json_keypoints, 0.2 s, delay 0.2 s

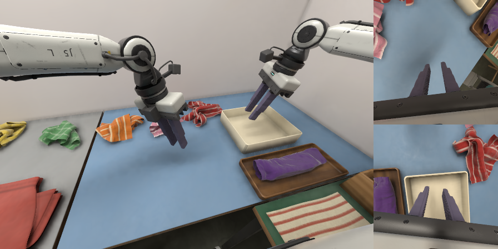R 484 -365 129, 13 20 -97, 96 -25 7, 36. L 426 -68 114, -10 -26 -96, -70 -67 25, 29. Base. Head -15 42. Camera 151 -22 438, 72 -19 -67, -26 -97 0
{"right": {"points": [469.4, -389.4, 245.4, 457.6, -358.0, 126.8, 511.4, -372.2, 130.8]}, "left": {"points": [437.8, -36.5, 229.5, 408.7, -84.7, 120.7, 443.4, -51.6, 108.1]}, "base": [0.0, 0.0, 0.000], "head": [-0.263, 0.732]}

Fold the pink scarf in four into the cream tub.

{"right": {"points": [467.6, -334.6, 254.4, 472.2, -303.0, 135.4, 520.3, -330.3, 143.1]}, "left": {"points": [455.2, -15.7, 234.8, 431.4, -58.8, 122.6, 458.2, -18.5, 112.3]}, "base": [0.0, -0.1, 0.000], "head": [-0.264, 0.732]}
